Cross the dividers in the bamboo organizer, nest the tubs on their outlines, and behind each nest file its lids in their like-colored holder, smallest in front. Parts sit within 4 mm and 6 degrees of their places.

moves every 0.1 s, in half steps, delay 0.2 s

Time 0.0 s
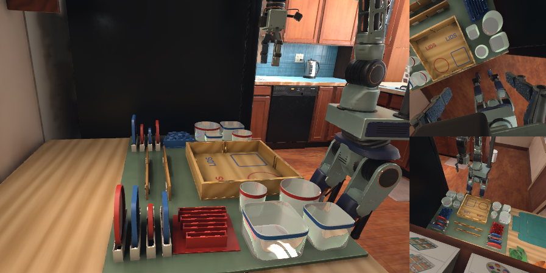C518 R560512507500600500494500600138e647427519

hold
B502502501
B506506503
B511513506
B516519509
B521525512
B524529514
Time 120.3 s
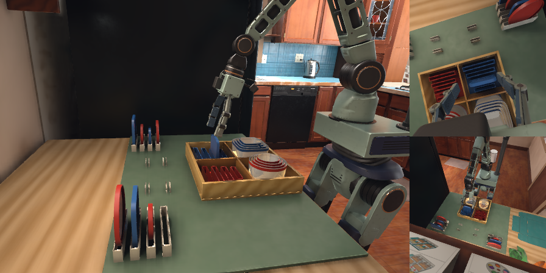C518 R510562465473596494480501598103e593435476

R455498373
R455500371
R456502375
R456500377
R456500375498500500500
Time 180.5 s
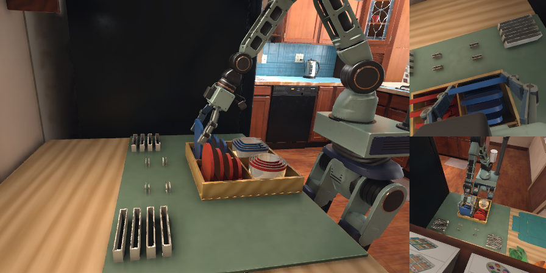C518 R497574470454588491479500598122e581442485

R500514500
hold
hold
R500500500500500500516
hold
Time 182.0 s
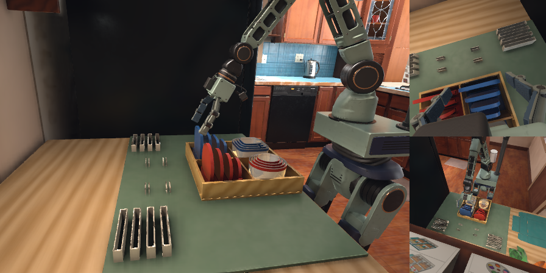C518 R498558470454588491481500598138e595434485

R594436478506500473500
R610460475507500467500
R619480472507500463500
R617494473507500463500
R608498476507500465500
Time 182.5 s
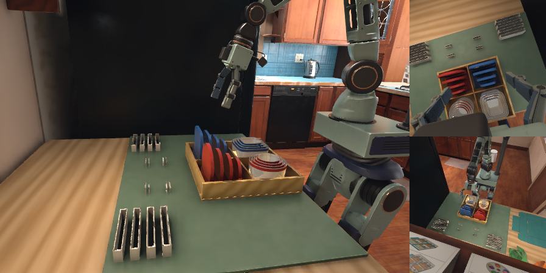C518 R520540464475597495481500598138e615428479

R585502481506500473500
R558502488505500480500
R529502494502500488500
hold
hold
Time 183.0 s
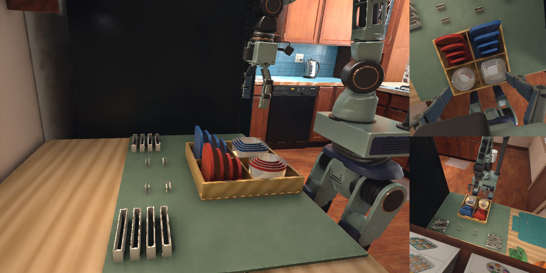C518 R543539459498600501481499598138e620427476

hold
hold
hold
hold
hold
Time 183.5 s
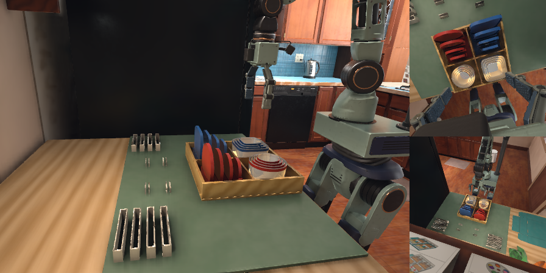C518 R543540459499600500481500598138e619427476

hold
hold
hold
hold
hold
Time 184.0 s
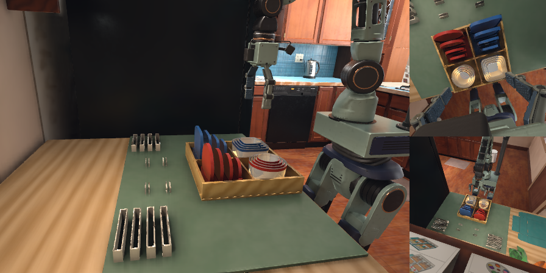C518 R543540459499600500481500598138e619427476

done
